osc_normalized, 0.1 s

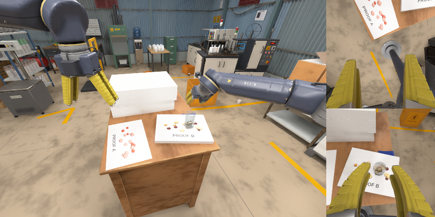R 782 -21 246, 63 21 -75, 31 -95 0, 54. L 418 322 399, 0 0 -100, 18 -98 0, 110. Camera 107 19 620, 82 18 -55, 21 -98 0

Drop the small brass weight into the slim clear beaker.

[-0.009, -0.003, 0.007, 0.000, 0.000, 0.000, 0.03, 0.000, 0.000, 0.000, 0.000, 0.000, 0.000, -1.00]
